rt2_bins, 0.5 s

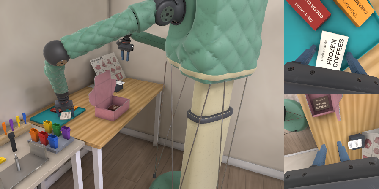R 634 175 362, 4 3 -100, 81 58 5, 31. L 575 672 18, 24 -8 -97, -31 -95 0, 86. Base. Camera -906 921 798, 79 -47 -39, -50 -87 3

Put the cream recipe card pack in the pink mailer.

0 128 128 128 128 128 128 182 128 128 128 128 128 127 73 128 128 128
